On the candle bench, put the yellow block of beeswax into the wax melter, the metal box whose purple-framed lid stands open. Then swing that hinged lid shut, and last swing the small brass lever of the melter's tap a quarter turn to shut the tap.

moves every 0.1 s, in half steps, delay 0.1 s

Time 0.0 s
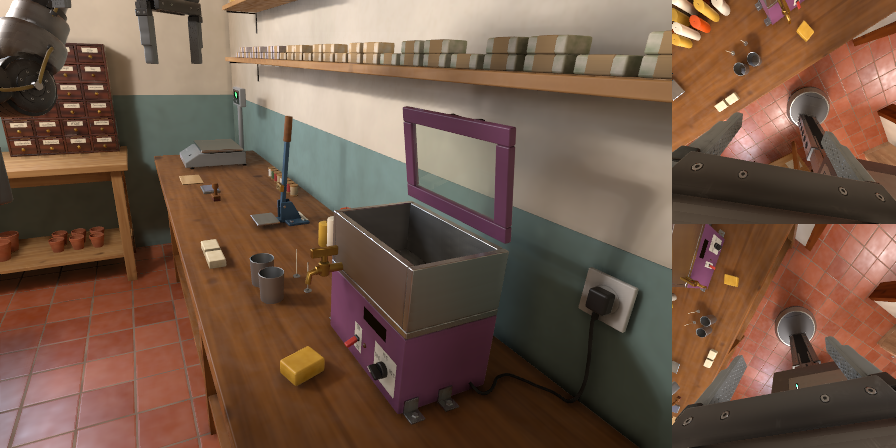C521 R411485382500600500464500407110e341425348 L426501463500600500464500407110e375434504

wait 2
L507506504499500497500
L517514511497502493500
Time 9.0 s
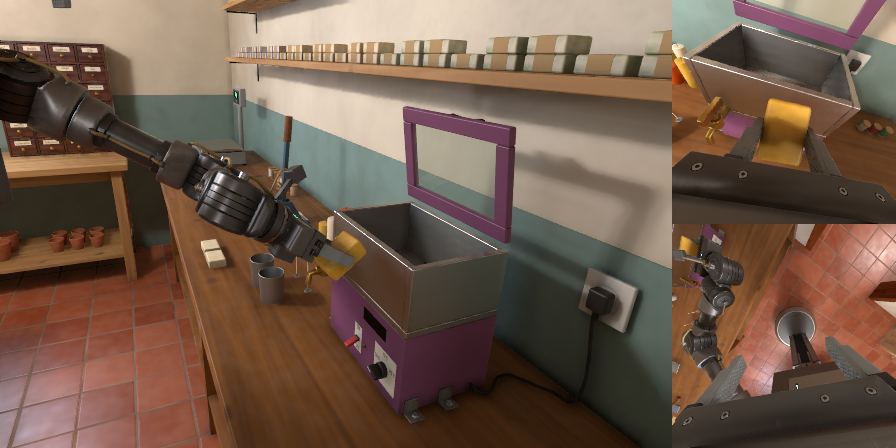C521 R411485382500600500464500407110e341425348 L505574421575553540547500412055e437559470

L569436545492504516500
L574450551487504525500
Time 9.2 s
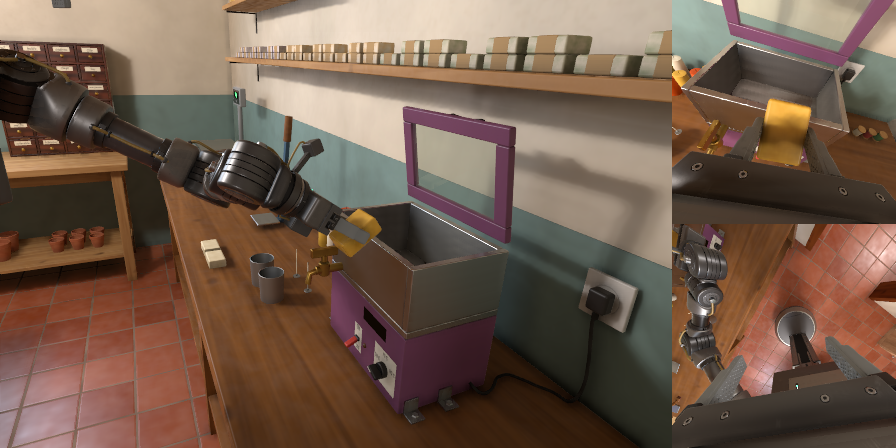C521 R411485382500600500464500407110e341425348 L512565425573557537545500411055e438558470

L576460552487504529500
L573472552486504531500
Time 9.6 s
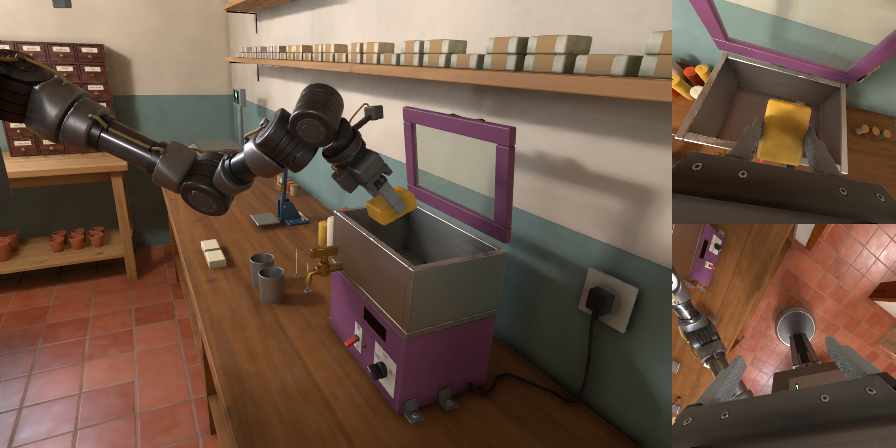C521 R411485382500600500464500407110e341425348 L528558436559576528543500410055e439557460

L536570534487502529500
L519598526487502525500
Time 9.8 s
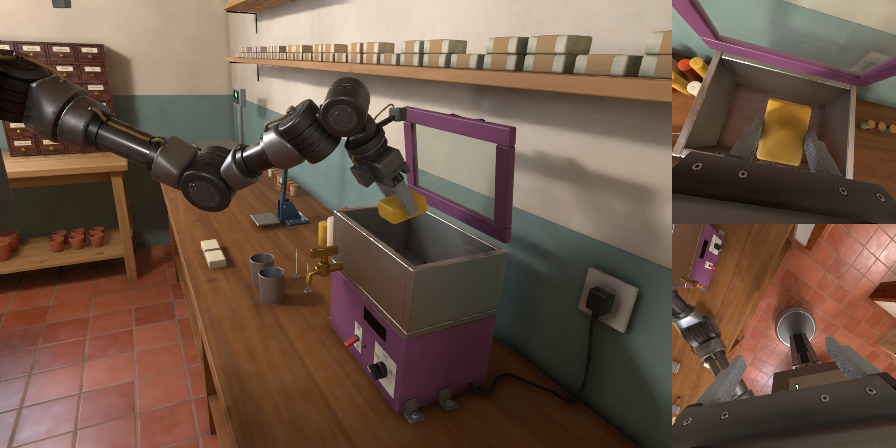C521 R411485382500600500464500407110e341425348 L533562441550584523541500409055e442553454

L509608520489502521500
L504612517493500519500
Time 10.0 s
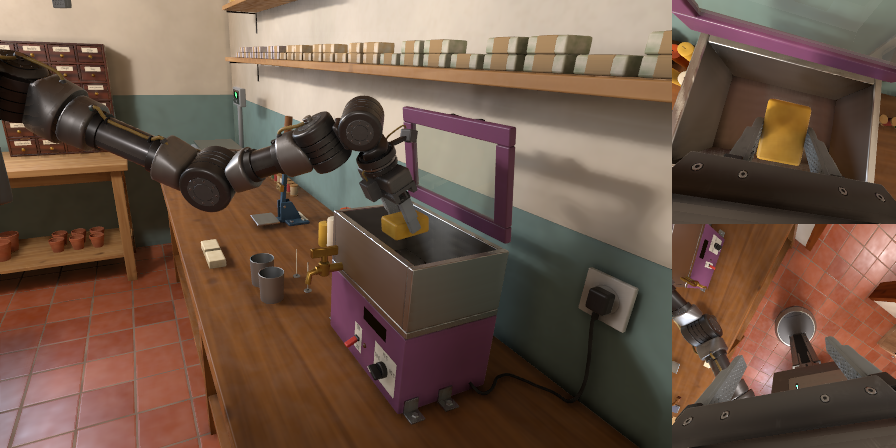C521 R411485382500600500464500407110e341425348 L535573444542589518541500409055e442552452

L503608511494500513500
L500590504496500507500
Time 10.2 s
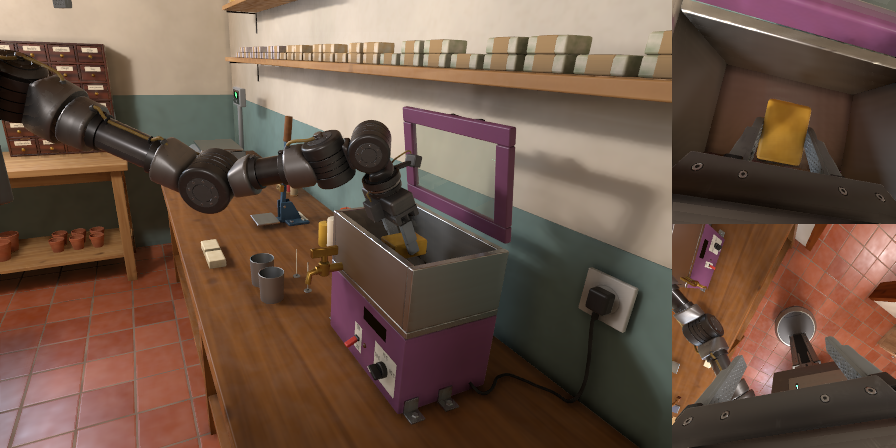C521 R411485382500600500464500407110e341425348 L535585445536592516541500409055e442553452

L497568501
L498540499
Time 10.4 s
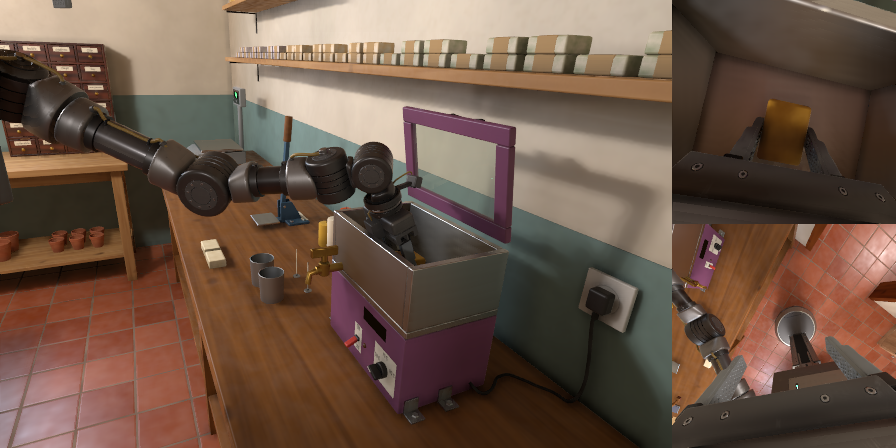C521 R411485382500600500464500407110e341425348 L536594446534593515541500409055e441554451

L498520499500500500519
hold
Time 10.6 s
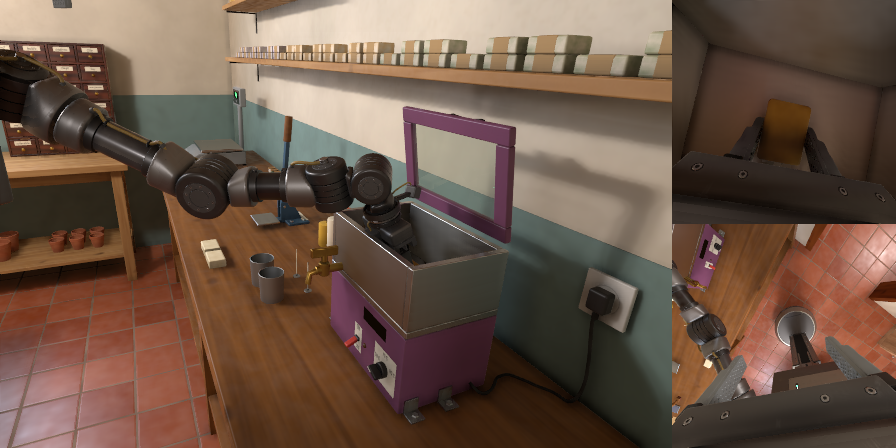C521 R411485382500600500464500407110e341425348 L536598446535593515541500409055e440556451

hold
hold
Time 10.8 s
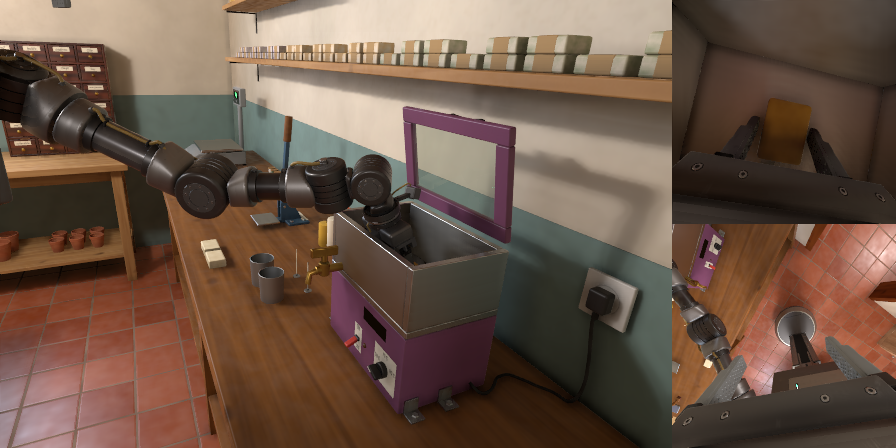C521 R411485382500600500464500407110e341425348 L535598446534593515541500409073e440556451

hold
hold
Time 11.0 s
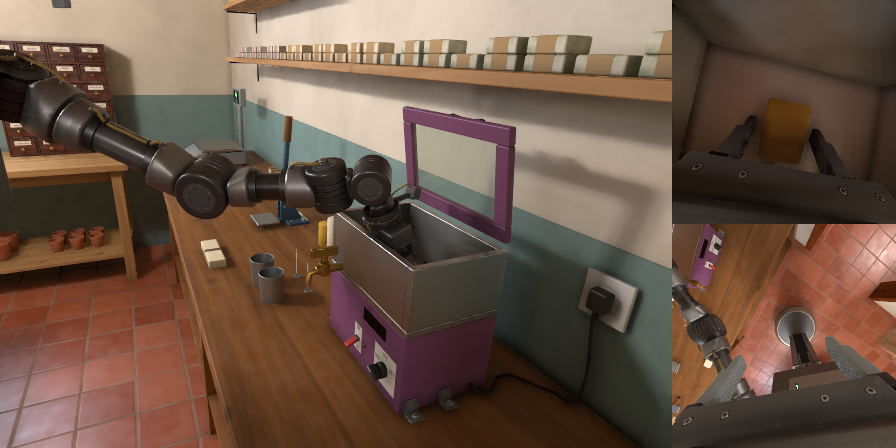C521 R411485382500600500464500407110e341425348 L535598446534593515541500409074e440556451

hold
L498486499
L497468498498500499500
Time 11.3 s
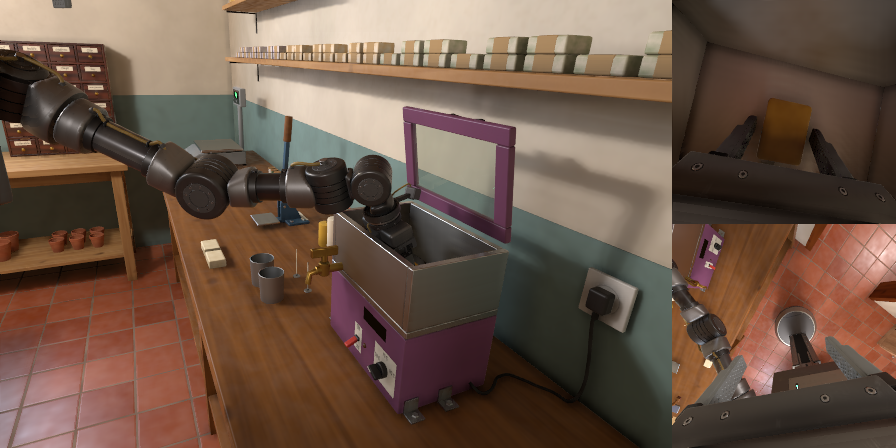C521 R411485382500600500464500407110e341425348 L535598446534593515541500409074e440556451

L497440498496500495500
L495416497493500493460
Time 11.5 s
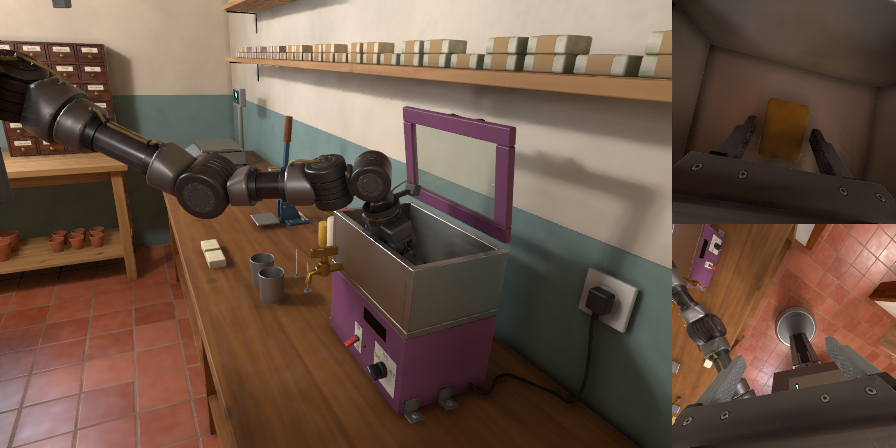C521 R411485382500600500464500407110e341425348 L535595445535593514541499409074e440556451

L489402498489500491460
L483398501484500488460
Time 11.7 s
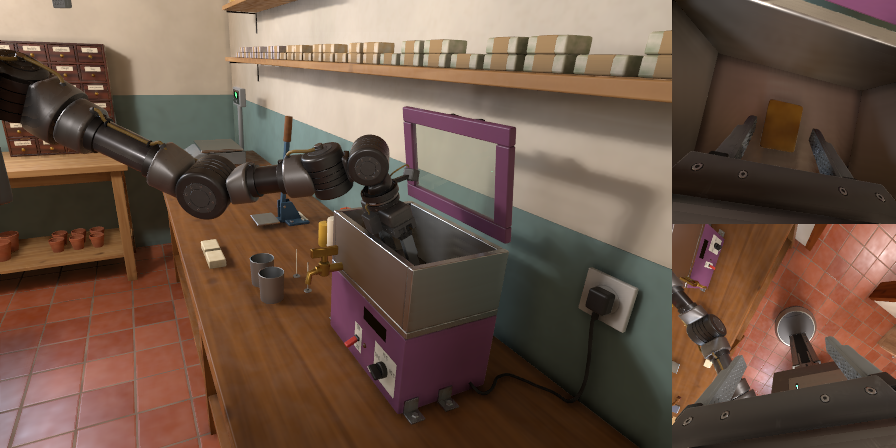C521 R411485382500600500464500407110e341425348 L535586445537592512541495409074e440556451

L475400506478498482500
L473408514473498479460
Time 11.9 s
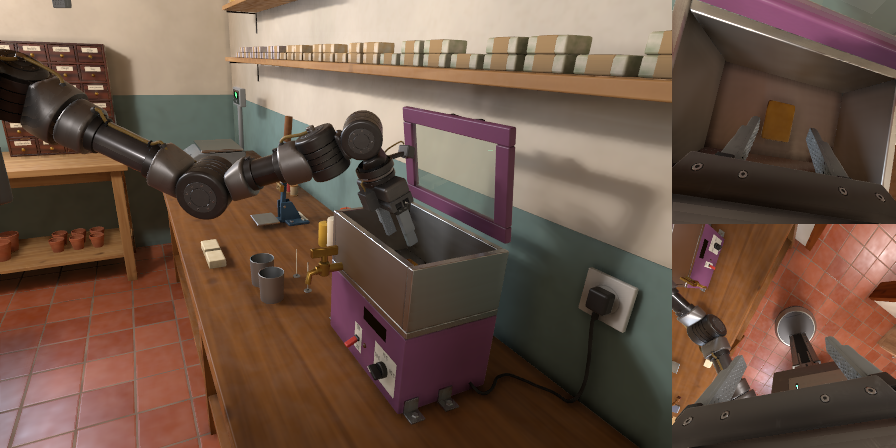C521 R411485382500600500464500407110e341425348 L533575445542591507540488409058e440557452

L474420526471500478460
L479436538471500478467
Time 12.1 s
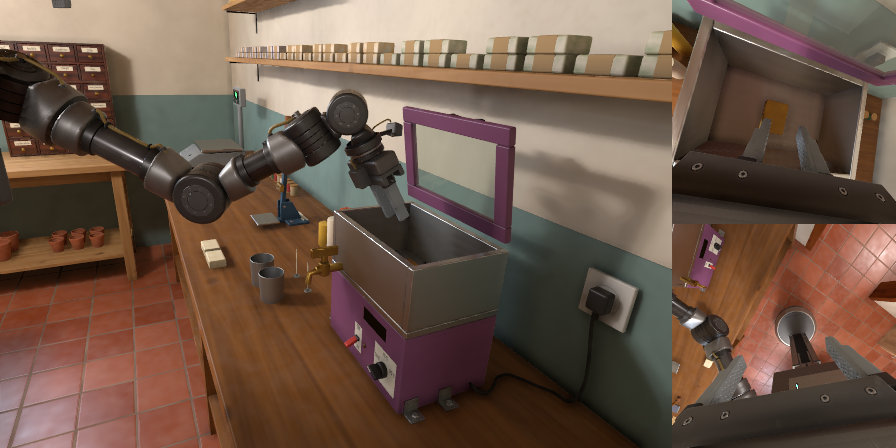C521 R411485382500600500464500407110e341425348 L530565446549587498539476411033e438559451

L483450546471498478500
L487460555471498478500
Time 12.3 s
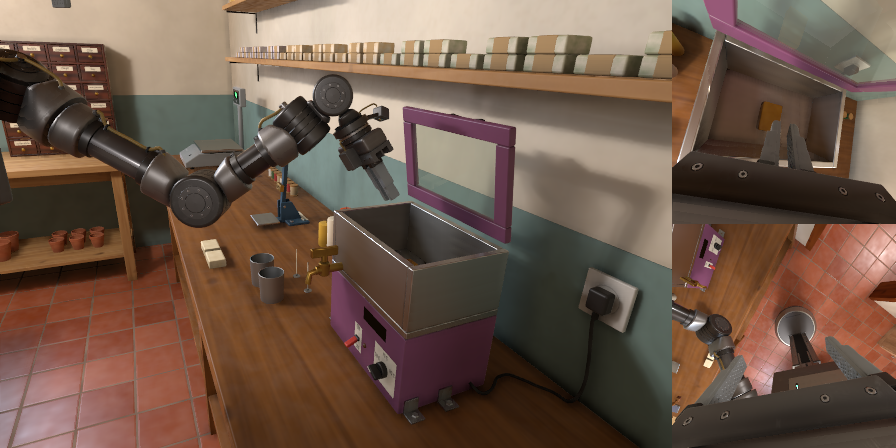C521 R411485382500600500464500407110e341425348 L528557450556582489536464414004e437561449

L488466561473498476500
L489470564473498476500
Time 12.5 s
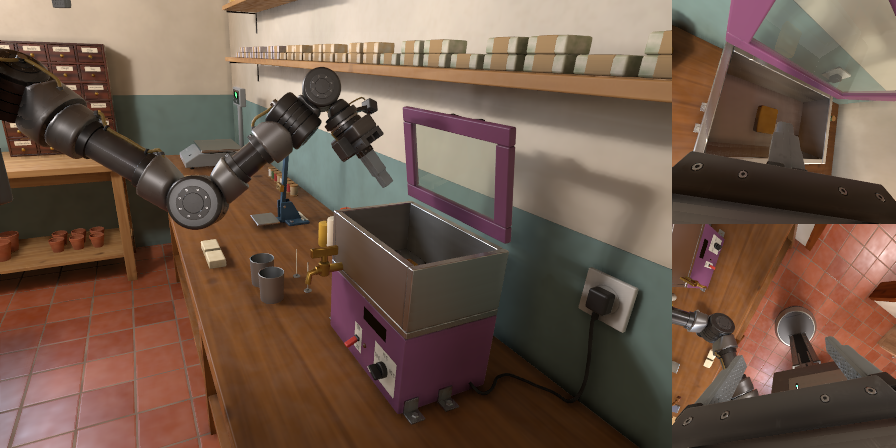C521 R411485382500600500464500407110e341425348 L526553456563575481533451419000e436562446

L491472565474498477500
L492470566473498476500
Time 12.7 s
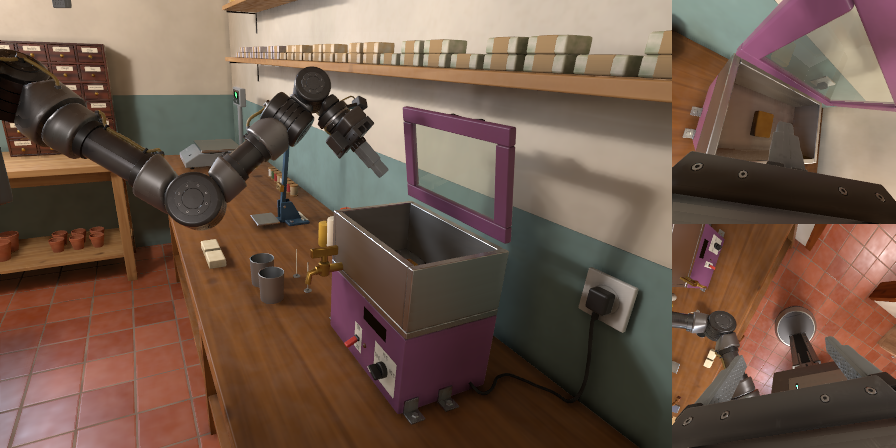C521 R411485382500600500464500407110e341425348 L525550463569567473529440425000e437560441

L498472564471498478500
L503472563473500479500
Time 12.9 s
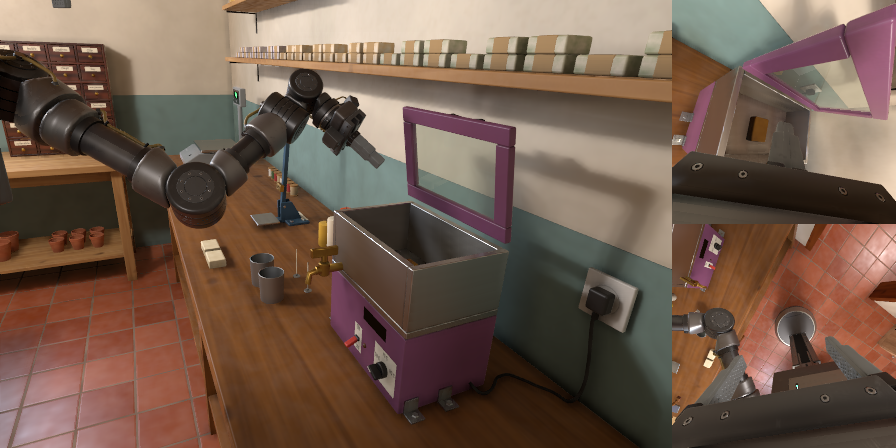C521 R411485382500600500464500407110e341425348 L524546470575557467523431432000e439555438

L512470564474498477500
L522470563473498476500
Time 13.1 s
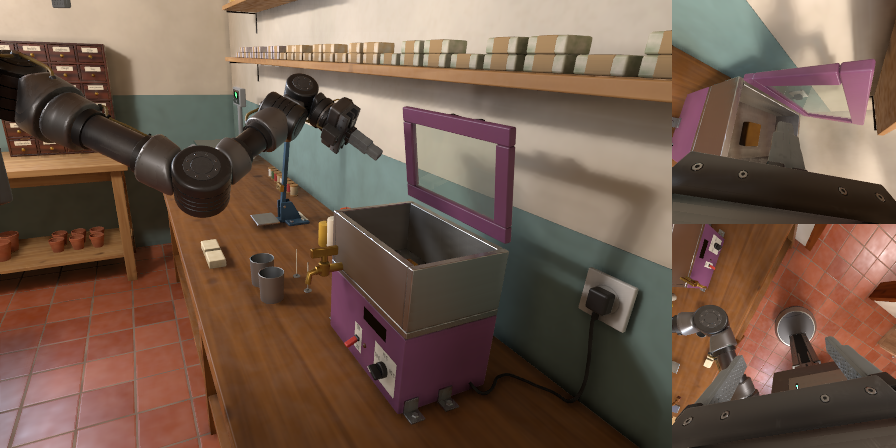C521 R411485382500600500464500407110e341425348 L524543477579547462517422440000e442548437

L537470558471498478500
L552470553473498479500
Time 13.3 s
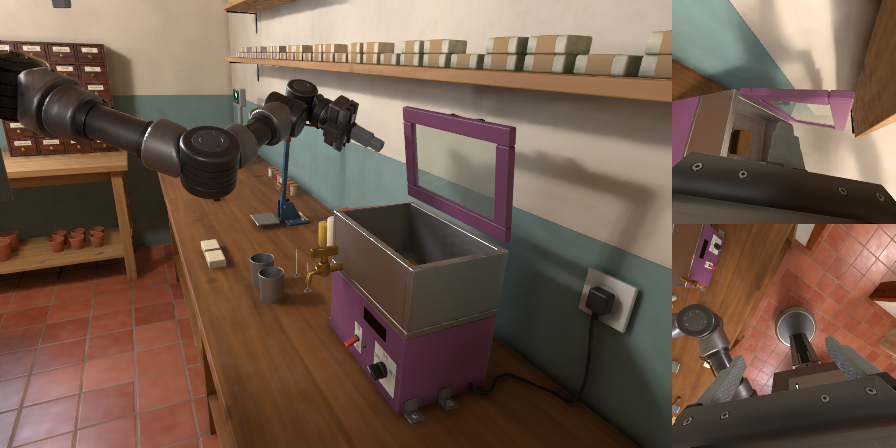C521 R411485382500600500464500407110e341425348 L526540484584535458510415449000e446539440

L569474540475498480500
L578478522478498482500
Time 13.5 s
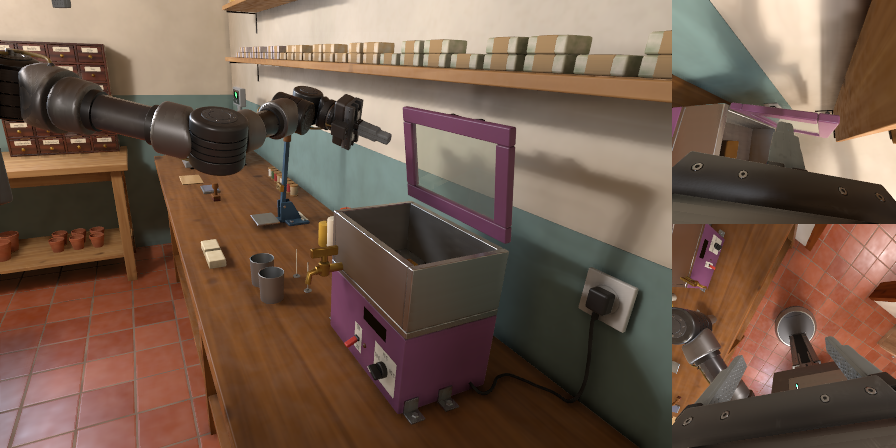C521 R411485382500600500464500407110e341425348 L532537490586523455503409458000e448531446

L574488491486500489500
L562498468
